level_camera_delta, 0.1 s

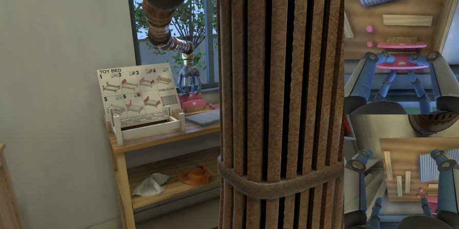R 421 200 1336, 0 100 0, -91 0 42, 195, tips 0 -110 179, 109 0 179, 0 109 179, -109 0 179. L 97 270 1514, 0 100 0, -41 0 -91, 56, tips 0 40 179, 40 0 179, 2 -35 177, -36 3 177. Base. Camera 1144, -2 26 97, 100 8 0

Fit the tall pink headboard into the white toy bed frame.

R500500500500500500500t500500500i500500500m500500500r500500500 L499519499500500500504t500500500i501500501m498495503r496497503 B500500500
